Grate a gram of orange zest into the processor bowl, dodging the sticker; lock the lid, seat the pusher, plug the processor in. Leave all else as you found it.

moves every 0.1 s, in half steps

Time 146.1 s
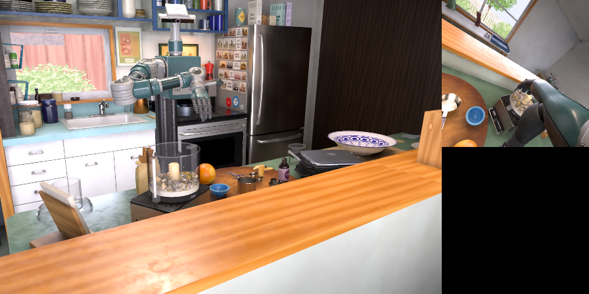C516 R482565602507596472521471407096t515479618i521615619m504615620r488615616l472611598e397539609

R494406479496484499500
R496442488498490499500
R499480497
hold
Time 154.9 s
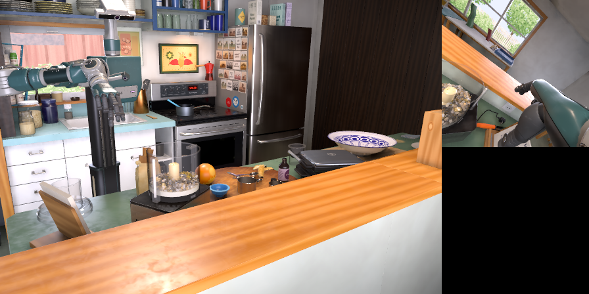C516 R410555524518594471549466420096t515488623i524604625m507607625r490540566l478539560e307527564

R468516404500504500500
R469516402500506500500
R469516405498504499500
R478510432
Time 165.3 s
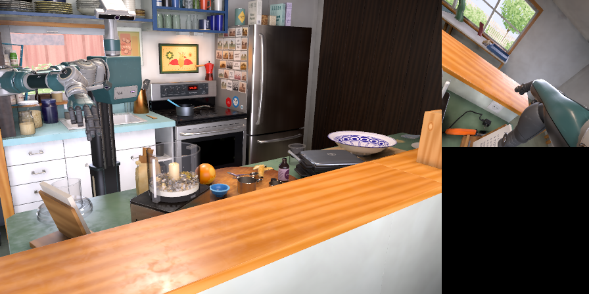C516 R402559498517594470546466418096t515488623i524604625m507607625r490540567l478539560e305527565

Ri498502499m498500500r498517545l500504531
Rm498500500r497548552l496531547
Rr497561535l492562533
Rr500545511l494556512
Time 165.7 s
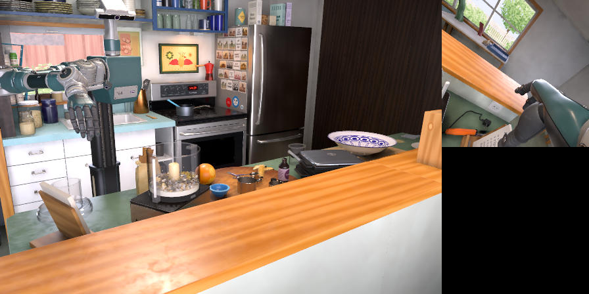C516 R402559498517594470546466418096t515488623i521602625m504607625r487581623l474569609e305527565

Rr501521500
Rr500511498l500512495
Rr500507499l500507497
hold
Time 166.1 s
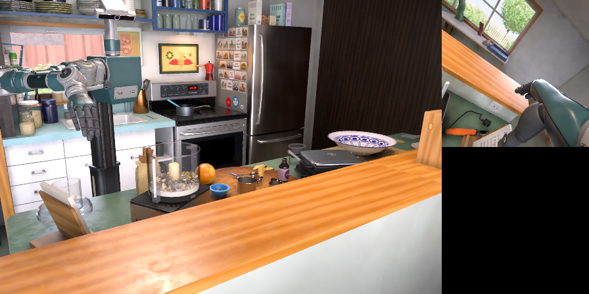C516 R402559498517594470546466418096t515488623i521602625m504607625r488605622l472603603e305527565

hold
R467508531503494502500
R434516559507488504500
R417518574507484507500
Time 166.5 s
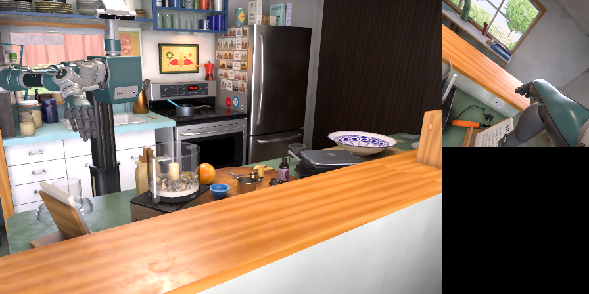C516 R395562504516595473550468420096t515488623i521602625m504607625r488607622l472603603e297524570

R420520574510484507500e425468563
R426530571510484507500e435470565
R431536567508484506500
R434546567508486506500
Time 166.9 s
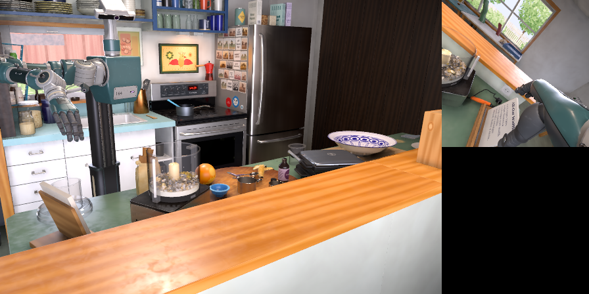C516 R378568519515597481561476425096t515488623i521602625m504607625r488607622l472603603e283516584

R437550566508486506500
R441558564508488506500
R445566562508488506500e476476544
R448570559507488504500i500503499
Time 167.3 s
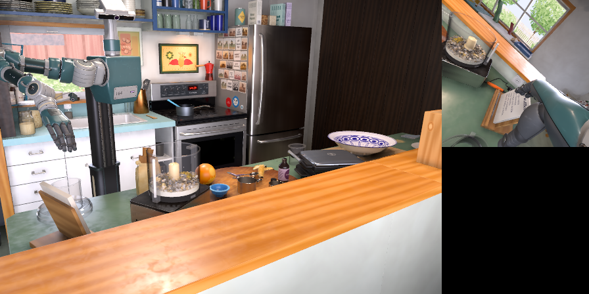C516 R366579531512598486568482429096t515488623i521603625m504607625r488607622l472603603e275509596

R453566556507490504500
R473540537
R493514514
hold
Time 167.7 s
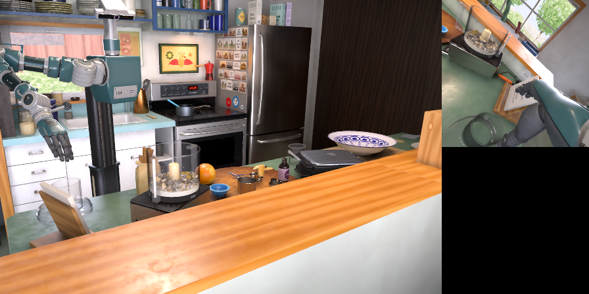C516 R358590540511599490573486433096t515488623i521604625m504607625r488607622l472603603e273507600

hold
hold
hold
R503500502
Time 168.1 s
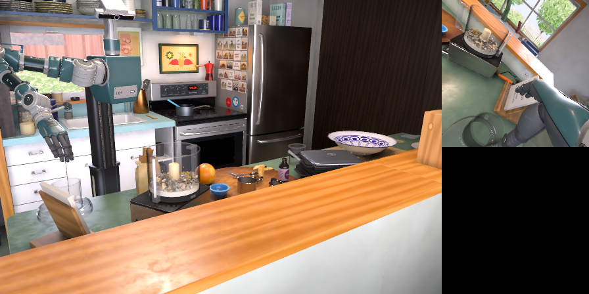C516 R358590540510599491573486433096t515488623i521604625m504607625r488607622l472603603e273507600

R506500502
hold
hold
hold
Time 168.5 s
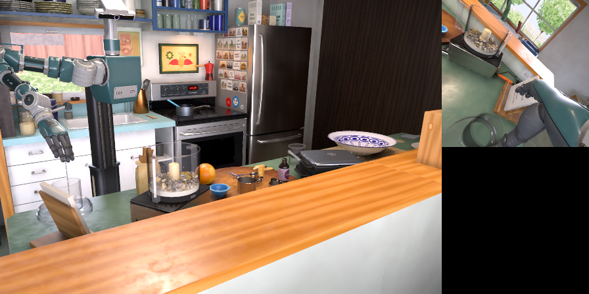C516 R359590540510599491573486433096t515488623i521604625m504607625r488607622l472603603e273508599

hold
hold
hold
hold
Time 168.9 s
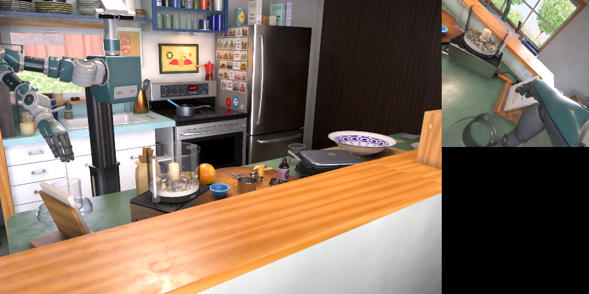C516 R359590540510599491573486433096t515488623i521604625m504607625r488607622l472603603e273508599

hold
hold
hold
hold
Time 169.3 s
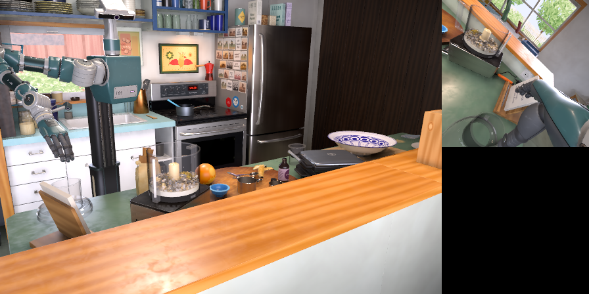C516 R359590540510599491573486433096t515488623i521604625m504607625r488607622l472603603e273508599

hold
hold
hold
hold
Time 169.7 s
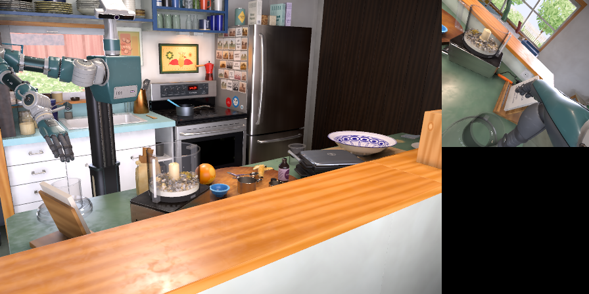C516 R359590540510599491573486433096t515488623i521604625m504607625r488607622l472603603e273508599

hold
hold
hold
hold
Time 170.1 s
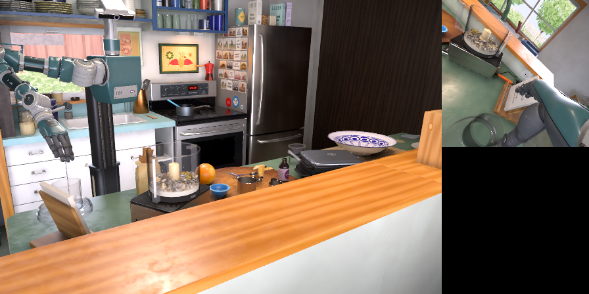C516 R359590540510599491573486433096t515488623i521604625m504607625r488607622l472603603e273508599

hold
hold
hold
hold
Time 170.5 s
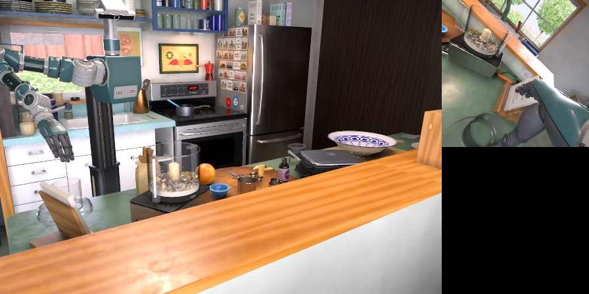C516 R359590540510599491573486433096t515488623i521604625m504607625r488607622l472603603e273508599

hold
hold
hold
hold
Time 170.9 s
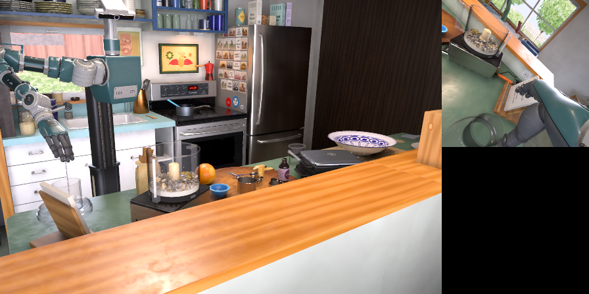C516 R359590540510599491573486433096t515488623i521604625m504607625r488607622l472603603e273508599

hold
hold
hold
hold
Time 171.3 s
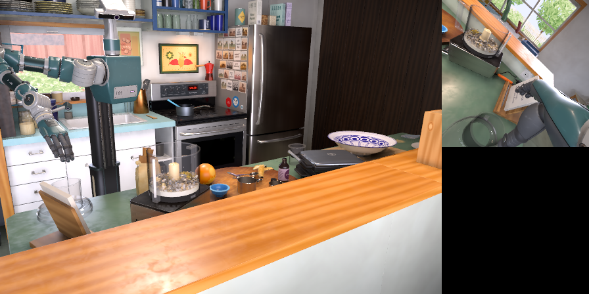C516 R359590540510599491573486433096t515488623i521604625m504607625r488607622l472603603e273508599

hold
hold
hold
hold
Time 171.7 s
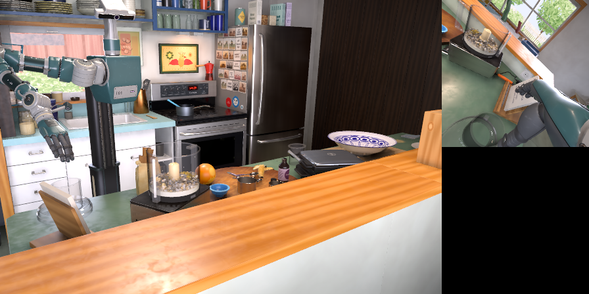C516 R359590540510599491573486433096t515488623i521604625m504607625r488607622l472603603e273508599

hold
hold
hold
hold
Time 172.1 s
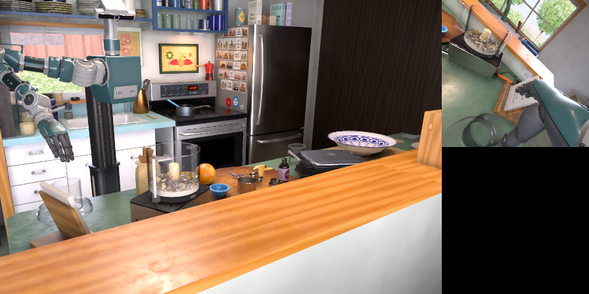C516 R359590540510599491573486433096t515488623i521604625m504607625r488607622l472603603e273508599

hold
hold
hold
hold
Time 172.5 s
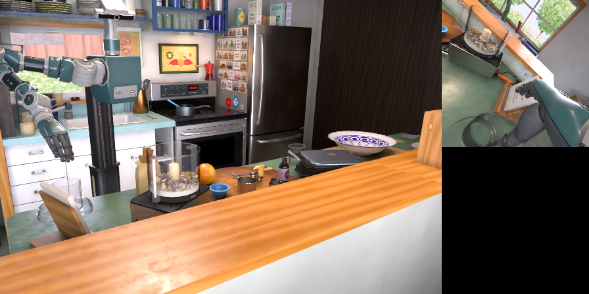C516 R359590540510599491573486433096t515488623i521604625m504607625r488607622l472603603e273508599

hold
hold
hold
hold
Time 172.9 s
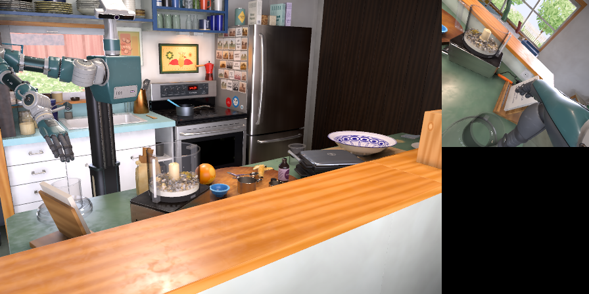C516 R359590540510599491573486433096t515488623i521604625m504607625r488607622l472603603e273508599

hold
hold
hold
hold
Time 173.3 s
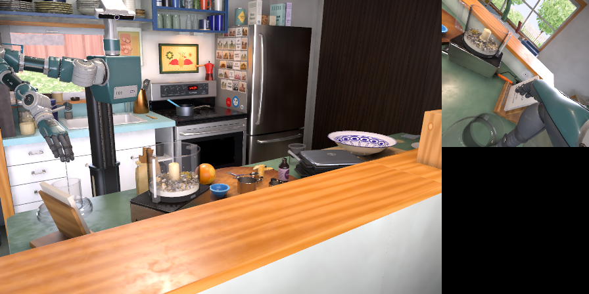C516 R359590540510599491573486433096t515488623i521604625m504607625r488607622l472603603e273508599

hold
R502506504
R501540510500498500500
R499578516
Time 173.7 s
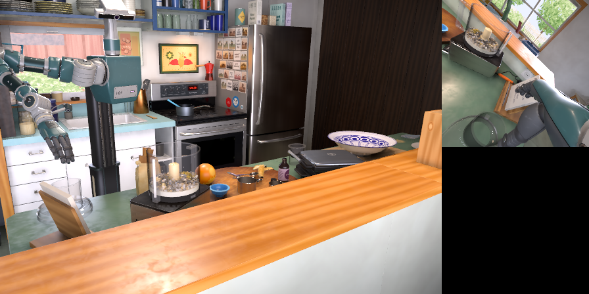C516 R358593541510599491573486433096t515488623i521604625m504607625r488607622l472603603e273510599

R498592518
R499586516
R501570513
R502556508
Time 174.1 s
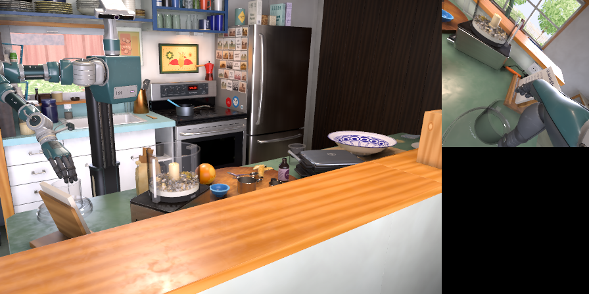C516 R358612543511599491573486433096t515488623i521604625m504607625r488607622l472603603e273523596

R501546506
R502542504
R502540501
R502538501
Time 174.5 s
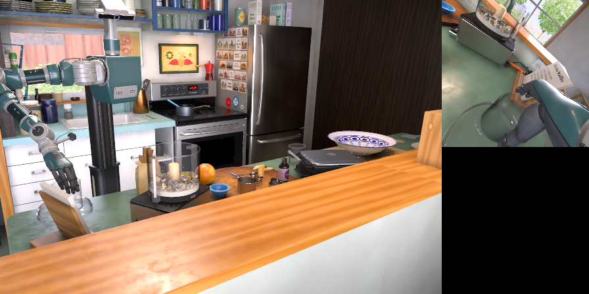C516 R358622544510599491573486433096t515488623i521604625m504607625r488607622l472603603e274531595

R501522503
R501506503
Ri500502499
Rt500508502i499500500m500497500r500497500l500497502
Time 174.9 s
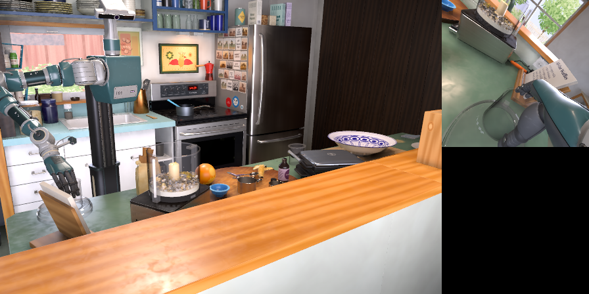C516 R358625544511599491573486433096t515488623i521604625m504607625r488607622l472603603e275533595

Rt500514502m500491500r500492500l500493504
Rt500516501m500488500r500489500l500490505
Rt500499500m500488500r500489500l500490504
R502500501500498500500t500496500m500488500r500489500l500490503
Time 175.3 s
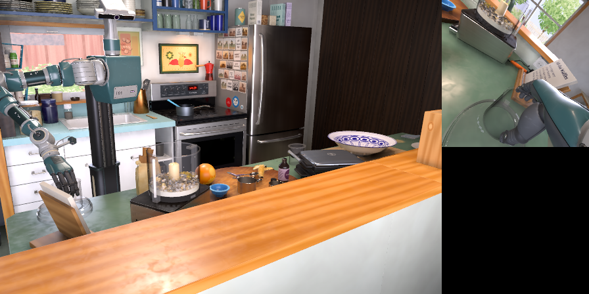C516 R358625544510599491573486433088t515498624i521606624m504595625r488595622l472593608e275533595

Ri501500500m500488500r500489500l500490501
Rm500488500r500489500l500488500
Rt500502500i500499500m500501500r500503500l500501500
Rt500515502i499494502m500500499l500511499
